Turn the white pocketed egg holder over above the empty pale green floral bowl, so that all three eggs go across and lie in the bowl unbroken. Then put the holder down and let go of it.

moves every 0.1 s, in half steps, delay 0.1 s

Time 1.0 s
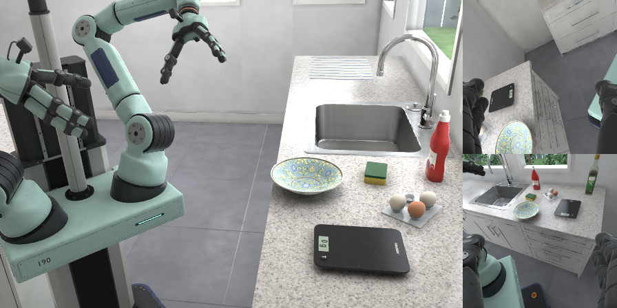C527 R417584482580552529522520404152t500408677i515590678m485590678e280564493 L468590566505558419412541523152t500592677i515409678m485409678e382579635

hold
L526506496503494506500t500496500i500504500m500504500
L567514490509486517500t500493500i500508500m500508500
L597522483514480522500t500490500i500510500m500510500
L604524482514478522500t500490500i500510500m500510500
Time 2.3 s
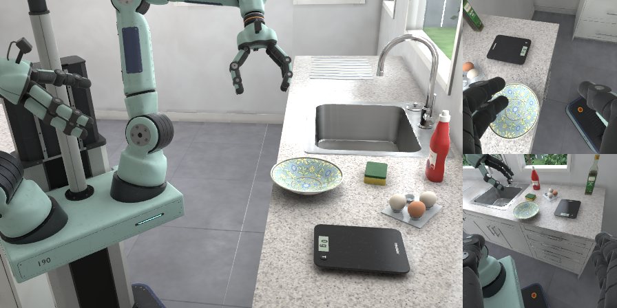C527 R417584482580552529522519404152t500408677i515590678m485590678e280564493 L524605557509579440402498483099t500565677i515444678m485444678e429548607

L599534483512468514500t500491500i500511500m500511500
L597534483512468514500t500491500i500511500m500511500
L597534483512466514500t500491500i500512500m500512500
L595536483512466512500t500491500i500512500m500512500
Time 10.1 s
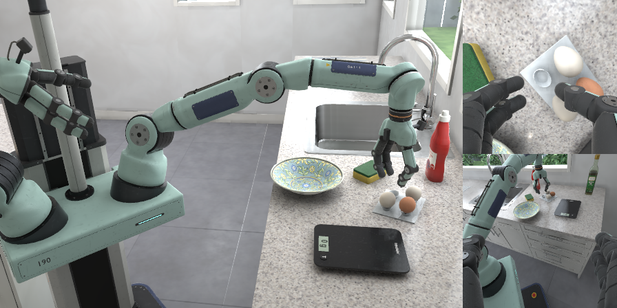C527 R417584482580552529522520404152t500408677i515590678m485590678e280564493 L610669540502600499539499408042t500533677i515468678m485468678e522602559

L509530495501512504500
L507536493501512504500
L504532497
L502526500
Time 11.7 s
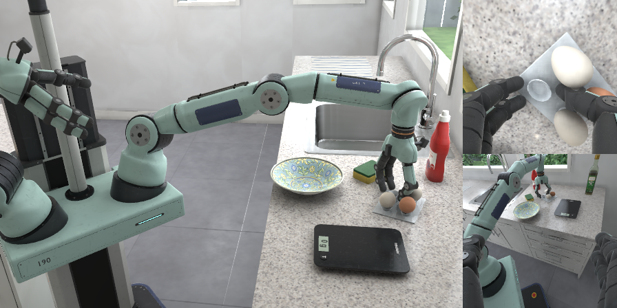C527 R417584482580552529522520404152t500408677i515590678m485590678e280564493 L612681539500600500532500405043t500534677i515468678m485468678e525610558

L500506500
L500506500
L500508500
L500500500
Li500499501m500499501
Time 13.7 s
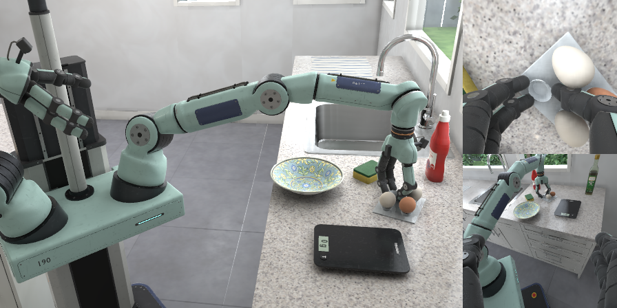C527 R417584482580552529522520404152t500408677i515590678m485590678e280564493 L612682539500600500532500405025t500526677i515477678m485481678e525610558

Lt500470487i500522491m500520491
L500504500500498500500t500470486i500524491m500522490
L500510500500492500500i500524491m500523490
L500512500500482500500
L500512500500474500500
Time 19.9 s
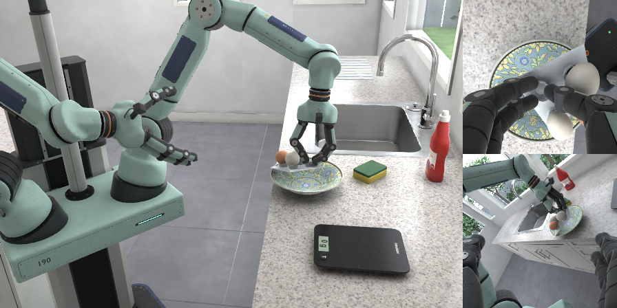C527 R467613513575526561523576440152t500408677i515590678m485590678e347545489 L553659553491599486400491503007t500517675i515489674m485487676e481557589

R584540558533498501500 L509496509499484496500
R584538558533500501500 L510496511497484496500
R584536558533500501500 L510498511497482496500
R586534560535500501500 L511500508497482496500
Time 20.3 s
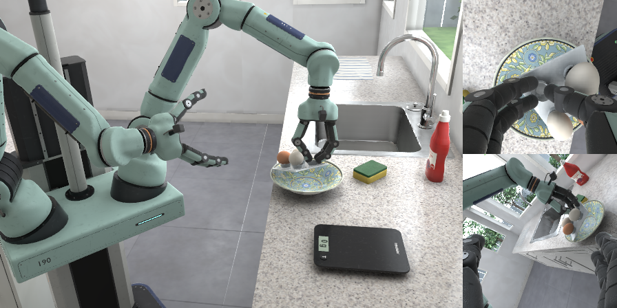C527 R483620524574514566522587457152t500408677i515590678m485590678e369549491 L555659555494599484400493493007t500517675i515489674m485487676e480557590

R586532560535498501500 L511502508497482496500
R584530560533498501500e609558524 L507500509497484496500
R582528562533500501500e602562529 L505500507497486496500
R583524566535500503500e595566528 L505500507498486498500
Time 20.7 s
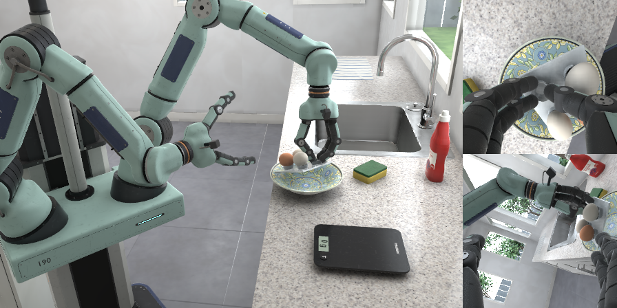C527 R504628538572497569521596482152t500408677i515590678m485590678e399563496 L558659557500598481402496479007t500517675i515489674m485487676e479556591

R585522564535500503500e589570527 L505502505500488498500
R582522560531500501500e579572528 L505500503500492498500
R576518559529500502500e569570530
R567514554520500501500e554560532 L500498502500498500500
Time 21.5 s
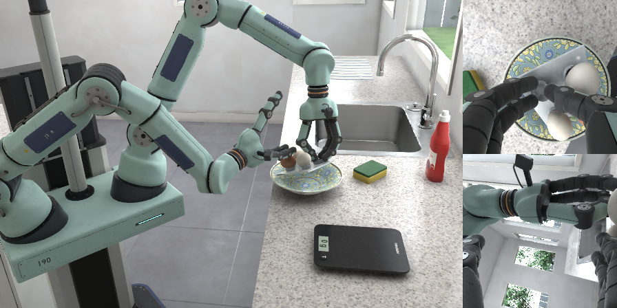C527 R534635561571478567519598512152t500408677i515590678m485590678e424587508 L559660558503598481404497471007t500517675i515489674m485487677e478556591

R530502524
R521502519
R514500514
R509500507
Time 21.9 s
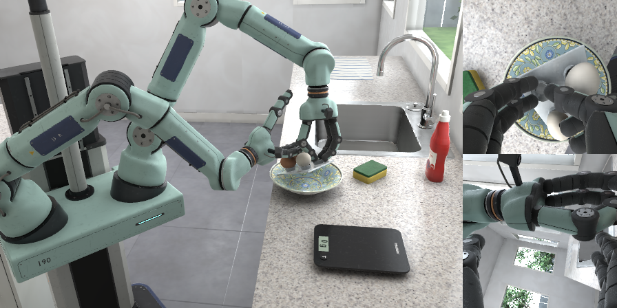C527 R540636565571478567519598512152t500408677i515590678m485590678e426590510 L559660558503598481404497471007t500517675i515489674m485487677e478556591

hold
hold
hold
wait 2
R493504505495500497500 L497494505495500497500
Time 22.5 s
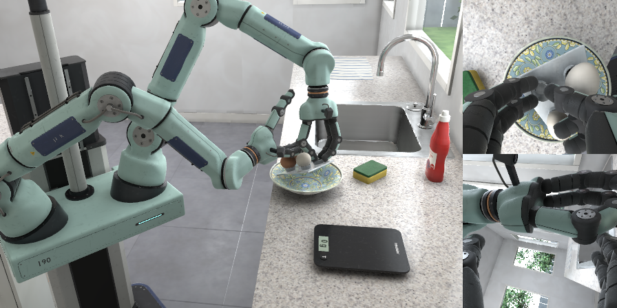C527 R541636566572478566519598512152t500408677i515590678m485590678e426591511 L559660558503598481404497471007t500517675i515489674m485487676e478556591

R488510514489500492500 L491490509489500494500
R478510528482500487500 L484484517480500487500
R471508537475500482500 L481480521473500482500
R468506541470500478500e487482534 L478478528469500481500
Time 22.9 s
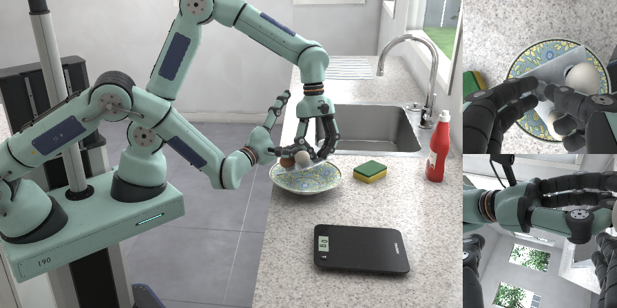C527 R538638570570480568526597502152t500408677i515590678m485590678e425590514 L558658560510595470404501471007t500517675i515489674m485487677e470552595

R470506541468500479500 L478480528469500481500
R472512539468500479500 L480484527468500479500
R473516537470500478500 L482486525468500479500
R477520534470500478500 L482488525468500479500
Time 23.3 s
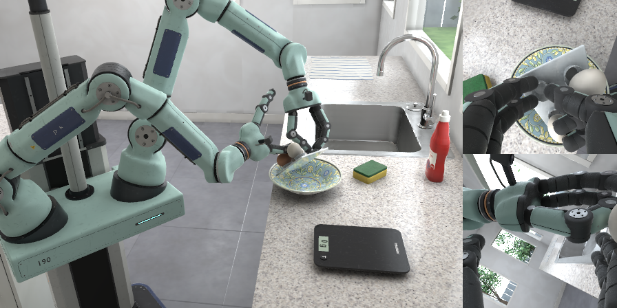C527 R532640578568485572539590482152t500408677i515590678m485590678e423587519 L555654564522585452405508470007t500517675i515489674m485487677e462550597

R477524534468500479500 L482492525468500479500
R479528532469500481500 L482496527470500478500
R479528532471498480500 L482498527471502480500
R480534529470498478500e494504537 L482502527469502481500
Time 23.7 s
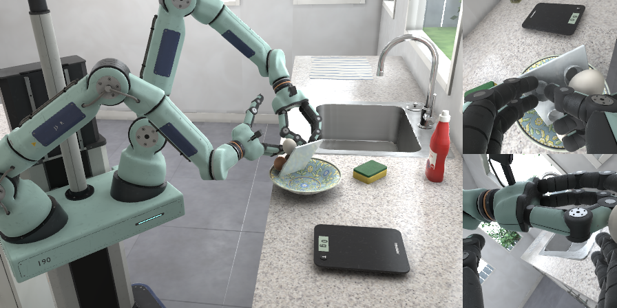C527 R527645585566491575552577463152t500408677i515590678m485590678e422586525 L551652569535567435407517467007t500517675i515489674m485487676e460549599

R484536527471500480500 L484506527471500480500
R491522518482500489500 L489504518482500487500
R497506505
L500500498
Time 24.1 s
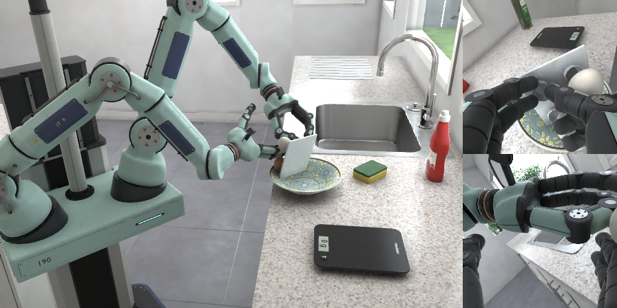C527 R524652591565497576562561450152t500408677i515590678m485590678e421587532 L548652574543548423410522463007t500517675i515489674m485487676e466552600

R500500500500500500500
hold
hold
hold
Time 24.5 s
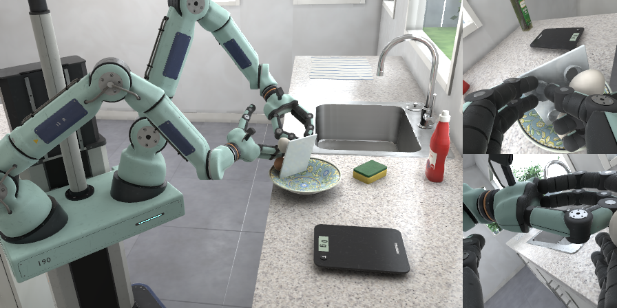C527 R524652591565497576562561450152t500408677i515590678m485590678e421587532 L549653574543548423409522464007t500517675i515489674m485487676e467552600

L498498500498500500500
hold
hold
Ri500501500
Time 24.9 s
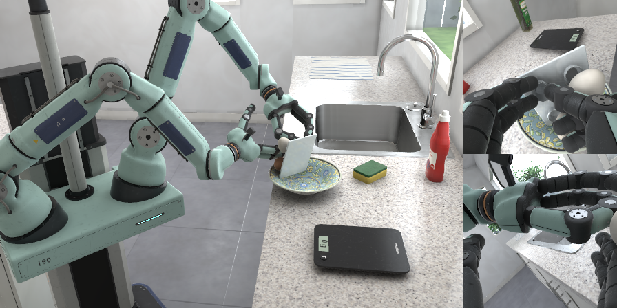C527 R524652591565497576562561450152t500408677i515590678m485590678e421587532 L549653574543548423410522463007t500517675i515489674m485487676e467552600

hold
hold
hold
R502492490511498504500 L501500496502500502500
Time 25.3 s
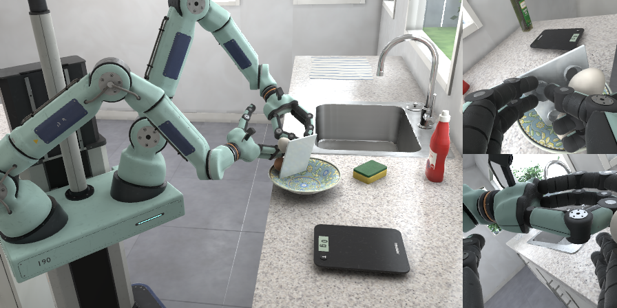C527 R524652591565497576562561450152t500408677i515591678m485590678e421587532 L548653574543548423410522463007t500517675i515489674m485487676e467552600

R505484481524496510500 L505500491505500503500
R508480476530496514500 L506502487
R508480474530496514500i500500499 L504502489505500503500
R512480472530498514500 L508502487509500507500
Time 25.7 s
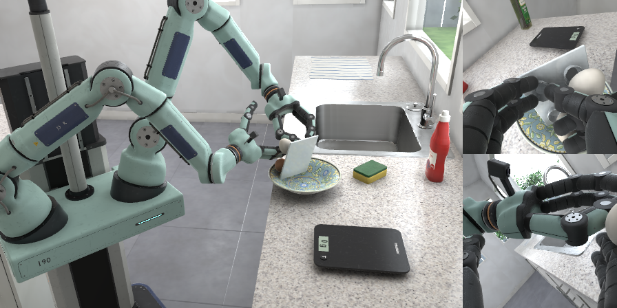C527 R526648587564489576557573463152t500408677i515591678m485590678e424589526 L550653572542550424409521464007t500517675i515489674m485487676e466552600

R517478467533498515500i500500499 L511500480514502512500
R521478464531498517500 L514500474521502515500
R523480466527500518500e507508479 L516500475525500516500
R521480468525500516500e505506483 L515500477525500516500
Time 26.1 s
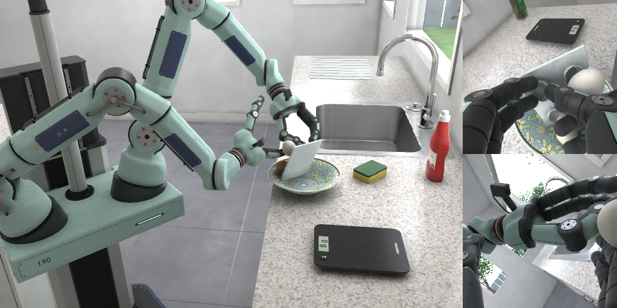C527 R529644580565480573548586482152t500408677i515590677m485590678e426592519 L552654568536562431407518467007t500517675i515489674m485487676e463551599

R521484468523500515500e505508481 L515502479523500517500
R523490468518500511500i500500501 L518504475518498513500
R523496466514500510500 L520506473516498510500
R523498466511500508500i500500501 L520506473513500508500
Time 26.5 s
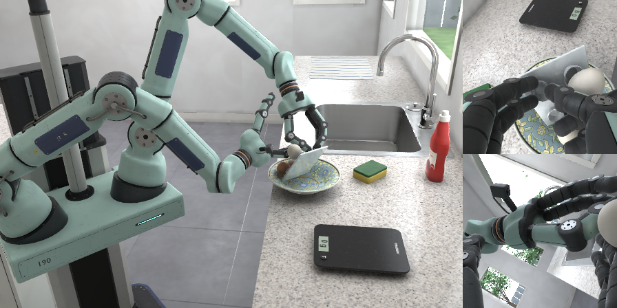C527 R534641573567475570538592496152t500408677i515591678m485590678e427594515 L556656563530576442406513469007t500517675i515489674m485487676e464551597

R525500468511500508500 L520506473511500508500
R525500468513500508500 L520506473511500508500
R525500468513500508500 L520506473512500510500
R525498466511502508500 L520506475514500510500
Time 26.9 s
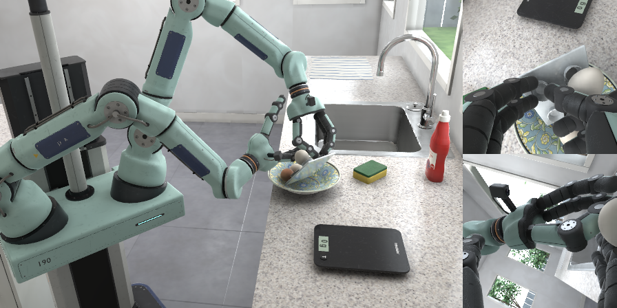C527 R540641566569473568532595505152t500408677i515591678m485590678e430598510 L560658557525582449405510470007t500517675i515489674m485487676e469552596

R525496466511502508500e506510489 L520504473514500510500
R526490462516500512500e506510487 L520498471516500512500
R530482457521500515500i500500499 L521492468521502515500
R531480455523500517500 L523492468523502517500
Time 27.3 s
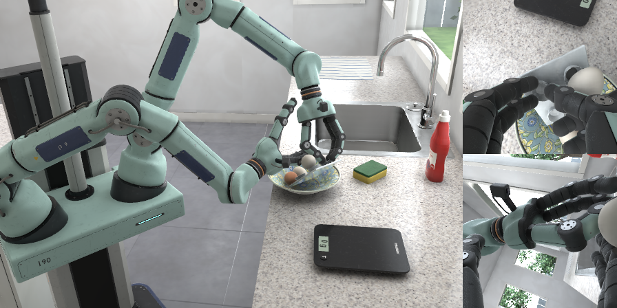C527 R545640560571472565526596513152t500408677i515591678m485590678e431599508 L564659552519588457405506471007t500517675i515489674m485487676e474554593

R531478455523500517500 L522492470523500517500e545522479
R526480462525502518500 L513494480527500518500
R517482469529502520500 L505494491529500520500
R514482474531500519500 L501492494530500522500
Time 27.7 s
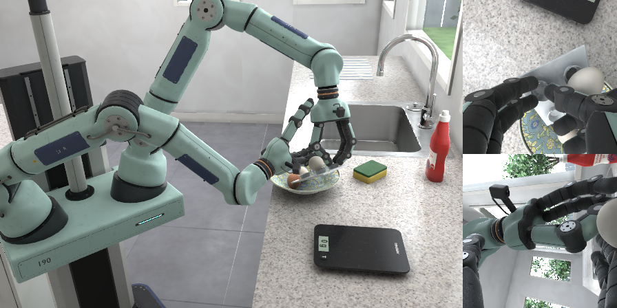C527 R552636550574470560514594530152t500408677i515590678m485590678e431600503 L568658547507596474404499472007t500517675i515489674m485487676e484558588

R512484476529500520500 L497494496532500521500
R507494483529500520500 L492504503532500521500
R499506492527500520500e496492499 L486514512530500522500
R495512497527502520500 L480516517530500522500
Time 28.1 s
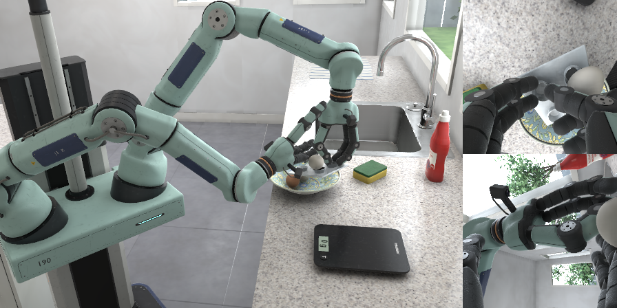C527 R554633545580469552498584554152t500408677i515590678m485590678e430599500 L567658547491600499405491470007t500517675i515489674m485487676e495565578

R496510501527502518500i500500501 L480512517527500520500
R498504498518500511500 L487506510516500514500
L494502503
hold
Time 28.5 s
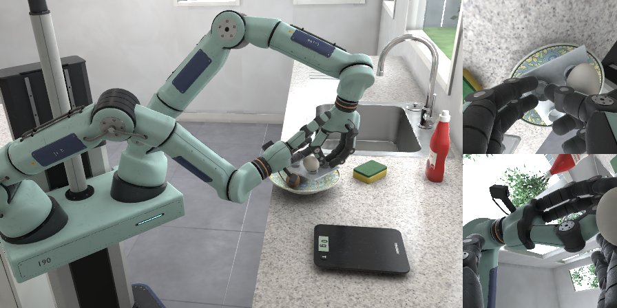C527 R554635544583470547490575566152t500408677i515591678m485590678e429598500 L564660550480597514407485468007t500517675i515489674m485487676e499568574

hold
hold
hold
R489498494
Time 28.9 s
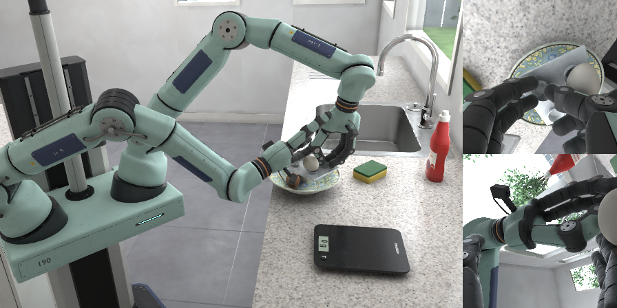C527 R554635545583470547490575566152t500408677i515591678m485590678e429598500 L564660551479597514407485468007t500517675i515489674m485487676e499569574

R476494488
R462490480
R449486471
R435488461498500502500e465450473
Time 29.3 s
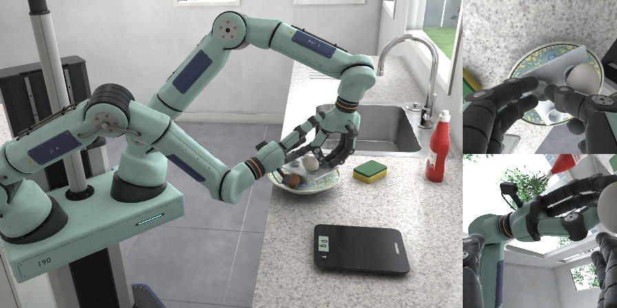C527 R546633541583470547490575566152t500408677i515591679m485590678e426592496 L564660551479597514407485468007t500517675i515489674m485487676e499569574

R424488451496500503500e455442469 L498498500502500500500
R413488445493498505500e448438462 L500498498504502501500
R410492439491498505500e441440457 L502496498507504503500
R411496435491498505500e441446457 L505496495511506504500
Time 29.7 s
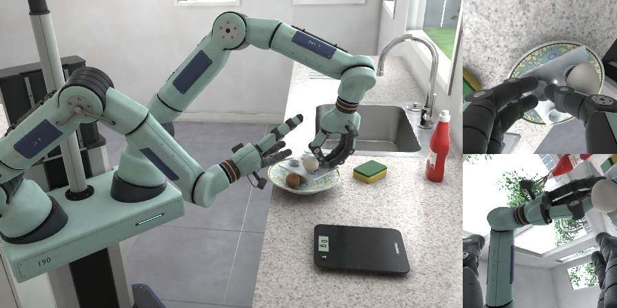C527 R531631531584474547488577563152t500408677i515591679m485590678e418583491 L564660551479596516406485468007t500517675i515489674m485487676e499569573

R411502433491498507500 L507496495515508506500
R413506433491500507500 L509496493521512507500
R412510431491500507500 L511498492528514508500
R414512430491498507500 L511502492530516510500
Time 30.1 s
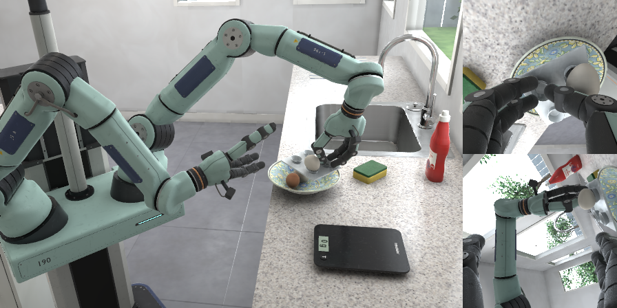C527 R510633515586483549483580557152t500408677i515591679m485590678e401570479 L566660550477592532405485474007t500517675i515489674m485487676e504574564

R416516428489498508500 L511506492530516510500
R418520428489498506500e445480460 L511508494530516510500
R418524426491498505500e449484459 L509512495532516509500
R420526425491498507500 L509516495534518509500
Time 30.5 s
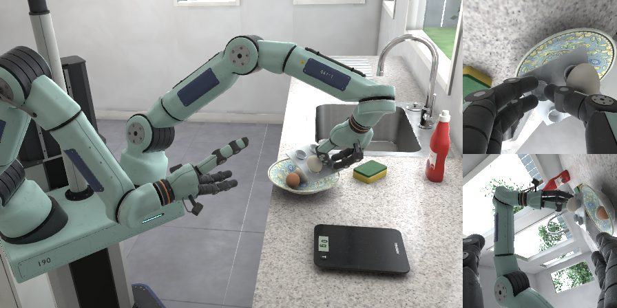C527 R492637500586492550479583551152t500408677i515591679m485590678e389565471 L568661549476581554403483482007t500517675i515489674m485487676e508583551

R422526427491498507500 L509518495534516509500
R422528429491498507500 L503516491536510509500
R427530430491498507500 L500512486537504506500
R433528435491498507500 L497510480539500502500
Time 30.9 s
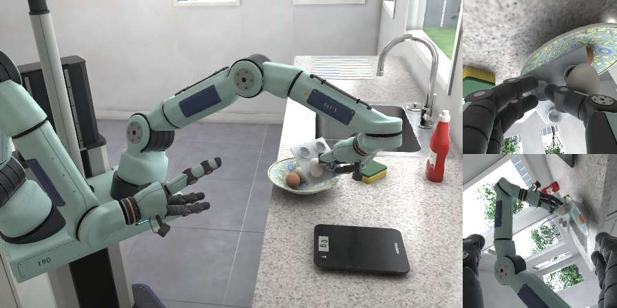C527 R475643486586500550474585546152t500408677i515591679m485590678e378563462 L569664548477563574403482485007t500517675i515489674m485487676e510594536

R440526438491498507500 L497510480538500500500
R447524447493498505500 L496510486533500501500
R455520456495498505500 L496506488528500500500
R464516465495500505500 L495502491526500498500
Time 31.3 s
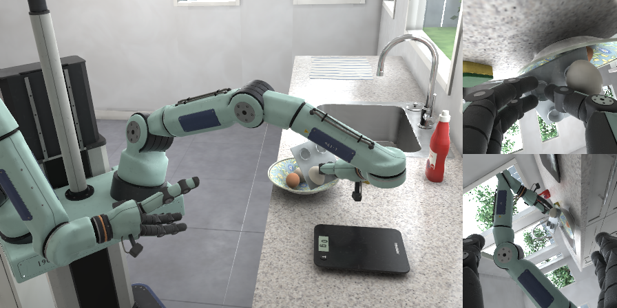C527 R464648474586506551470586541152t500408677i515591679m485590678e370563457 L569666545477543587403487481007t500517675i515489674m485487676e510607523

R471512472 L495502491524500496500
R481510481 L495502493522498497500
R488506488498498502500 L495502493522498497500
R493504491 L495502495520498497500
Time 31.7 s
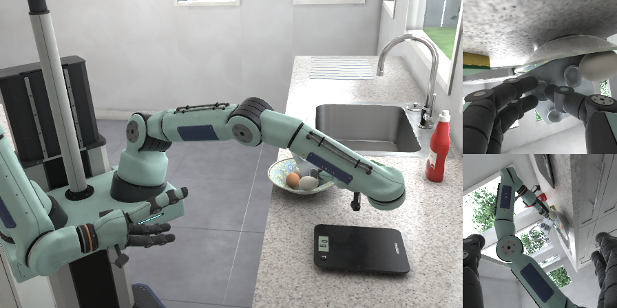C527 R460650470586508550469586540152t500408677i515591679m485590678e368564455 L568665544478531592403492479007t500517675i515489674m485487676e508614518

R495502495498500500500 L493500495517498495500
L495500495512500496500
hold
L500500500
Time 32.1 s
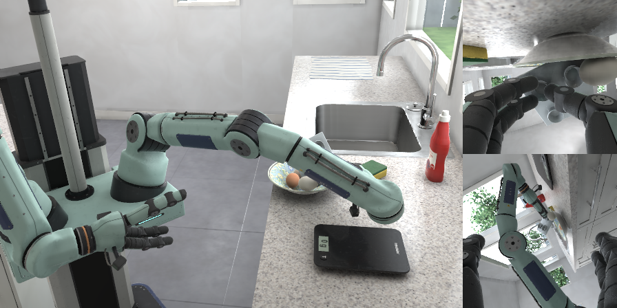C527 R459650469586509550468586539152t500408677i515591679m485590678e367564455 L567665543478522595402497478007t500517675i515489674m485487676e507620513

hold
hold
L498498502
L495498509493496497500
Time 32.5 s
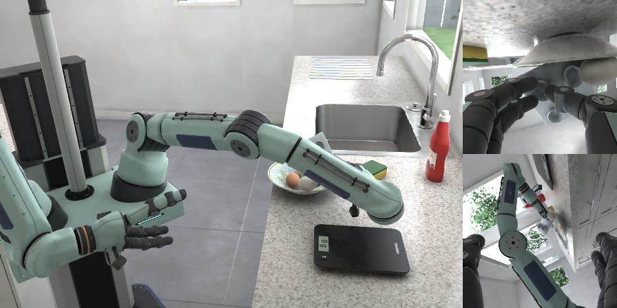C527 R459650469586509550468586539152t500408677i515591679m485590678e367564455 L567665543478522595402497478007t500517675i515489674m485487676e507620513

L494498515487496494500
L491498518483494493500
L491498518483494493500
L495500517489496492500
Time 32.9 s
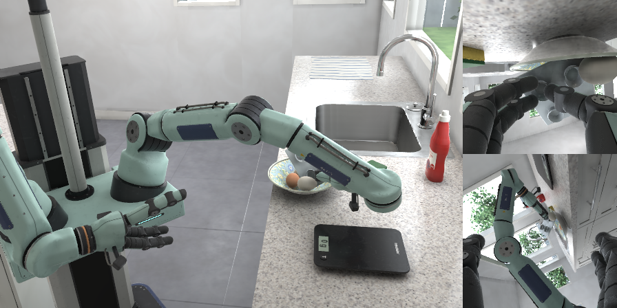C527 R459650469586509550468586539152t500408677i515591679m485590678e367564455 L566666546476533591403499475007t500517675i515489674m485487676e508610520

L500502516496500488500
L502504516500500488500
L502504516500500490500
L501502518500500490500
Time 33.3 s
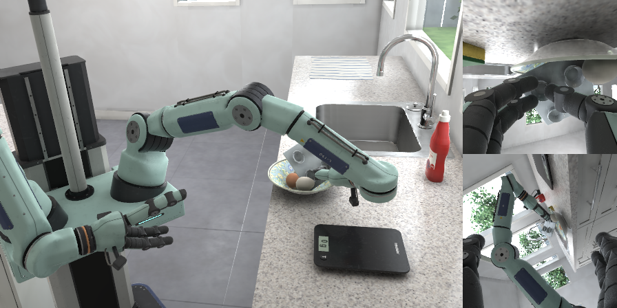C527 R459650469586509550468586539152t500408677i515591679m485590678e367564455 L566667549478536591403506475007t500517675i515489674m485487676e509605523

L500500516500500490500
L502500514506500489500
L502502512513498490500
L502502512515498490500
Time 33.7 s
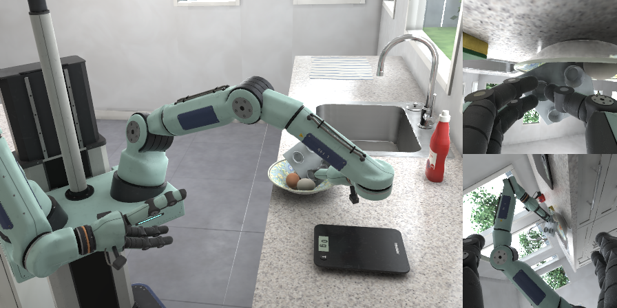C527 R459650469586509550468586539152t500408677i515591679m485590678e367564455 L566667553481534592405516475007t500517675i515489674m485487676e509603525

L504498512514498488500
L502494512514500488500
L502494512514500488500
L500486512
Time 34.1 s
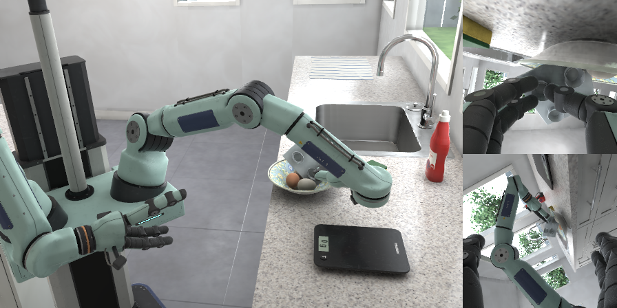C527 R459650469586509550468586539152t500408677i515591679m485590678e367564455 L567666555483527595406526476007t500517675i515489674m485487677e509605524

L498476512506500497500
L497460505508506499500
L497450492516512500500
L497444482522514499500
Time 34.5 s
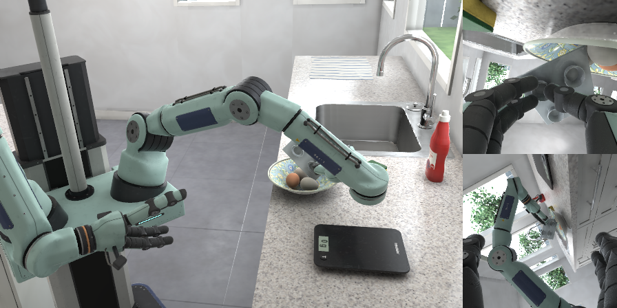C527 R459650469586509550468586539152t500408677i515591679m485590678e367564455 L567659557488520597406531483007t500517675i515489674m485487677e506601522

L494446477528512498500
L490448477531512493500
L487448480533510491500
L483450482535508489500
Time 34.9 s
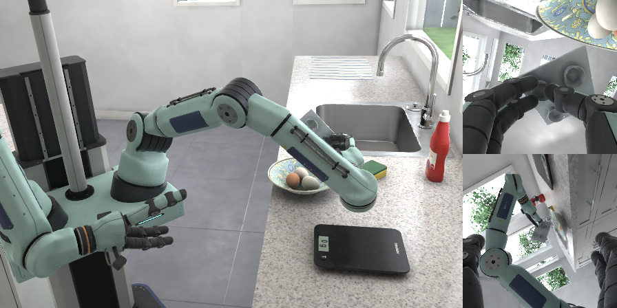C527 R459650469586509550468586539152t500408677i515591679m485590678e367564455 L566648552497502600407537496007t500517675i515489674m485487677e500600516

L485454484535508489500
L488458486535510489500e475512467
L488460488533508489500
L489466492529506489500
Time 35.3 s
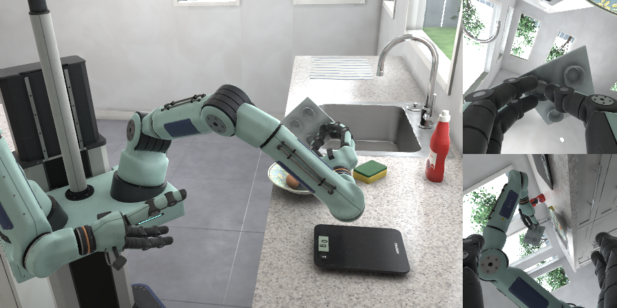C527 R459650469586509550468586539152t500408677i515591679m485590678e367564455 L563637549503475597412544514007t500517675i515489674m485487677e492602507

L491470493525506492500
L495482495516504496500
hold
hold
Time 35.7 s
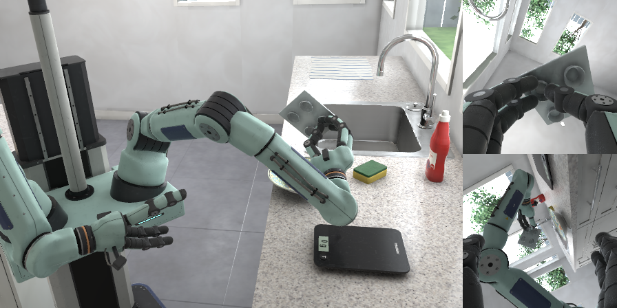C527 R459650469586509550468586539152t500408677i515591679m485590678e367564455 L561632548504464593414546522007t500517675i515489674m485487677e490604503

hold
L500498500498500498500
L501490494484504490500
L502484490467508481500
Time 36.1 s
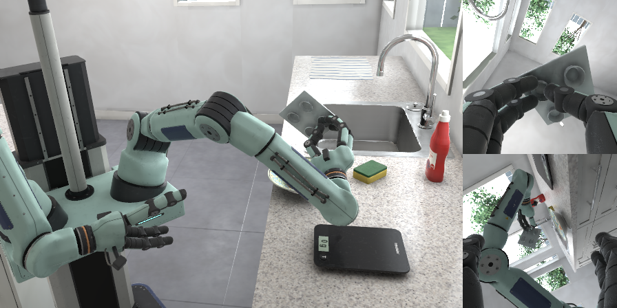C527 R459650469586509550468586539152t500408677i515591679m485590678e367564455 L562632548504466594415548521007t500517675i515489674m485487677e490604503

R498498500 L504480487458508476500
L504480489458506474500
L507482491458502474500
L507482495456500474500e507442560
